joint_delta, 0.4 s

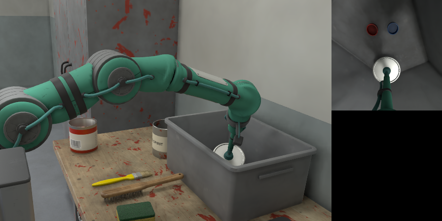R joints 87 34 26 50 15 65 -95, 241 -758 961, 47 -28 -84, 43 90 -6, 0. Torso joints 528. Camera -597 -91 1468, 85 -43 -31, -44 -90 3

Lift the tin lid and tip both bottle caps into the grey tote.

R516479534513609467430500
